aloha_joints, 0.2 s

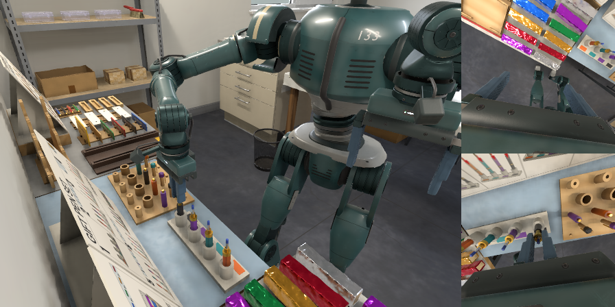R joints 61 49 -74 104 -110 88 -112, 442 -222 889, 0 0 -100, -26 -96 0, 16. L joints 107 54 -91 121 -75 96 -112, 371 200 1101, 0 0 -100, 0 -100 0, 110. Torso joints 439. Base. Camera 837 224 1355, -70 -51 -51, -60 80 2
[1.873, 0.942, -1.587, 2.108, -1.301, 1.675, -1.962, 1.00, 1.065, 0.849, -1.291, 1.810, -1.915, 1.537, -1.956, 0.15, 0.439, 0.000, 0.000, 0.000]

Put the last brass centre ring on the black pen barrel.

[1.873, 0.943, -1.587, 2.108, -1.301, 1.675, -1.962, 1.00, 1.057, 0.846, -1.295, 1.806, -1.923, 1.528, -1.955, 0.00, 0.439, 0.000, 0.000, 0.000]
